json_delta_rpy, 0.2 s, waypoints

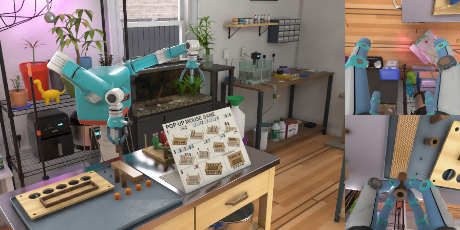R 225 -577 1068, -1 -1 -100, -98 -20 1, 15, tips 0 -16 122, 12 0 122, 0 13 122, -17 0 122. L 542 94 1226, 0 0 -100, 0 -100 0, 126, tips 0 73 123, 73 0 123, 0 -73 123, -73 0 123. Base. Camera 626 -1956 1625, -10 95 -29, 100 10 -2

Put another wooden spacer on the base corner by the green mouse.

{"right": {"position": {"x": 15.9, "y": 42.2, "z": 7.8}, "rotation": {"roll": 0.3, "pitch": -0.3, "yaw": 9.0}, "grip": 0.00, "thumb": {"thumb_x": 0.0, "thumb_y": 12.1, "thumb_z": -6.3}, "index": {"index_x": -17.8, "index_y": 0.0, "index_z": -10.2}, "middle": {"middle_x": 0.0, "middle_y": -18.0, "middle_z": -10.3}, "ring": {"ring_x": 18.5, "ring_y": 0.0, "ring_z": -9.4}}, "left": {"position": {"x": 0.0, "y": -0.4, "z": -0.1}}}
